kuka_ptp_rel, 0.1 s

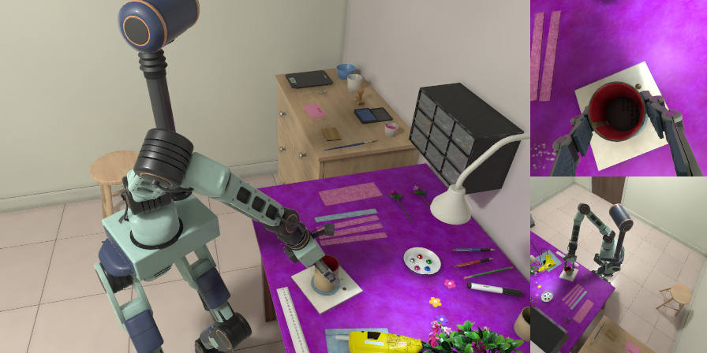R joints 15 41 54 128 -81 11 -148, 391 327 822, 15 48 -87, 95 -31 0, 67. Torso joints 290. Camera 909 -296 1776, -62 49 -61, 64 77 -3

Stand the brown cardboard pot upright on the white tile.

PTP_REL {A1 -0.45, A2 -0.04, A3 -0.54, A4 -0.03, A5 -0.76, A6 -0.31, A7 0.81}
GRIP(65.9)
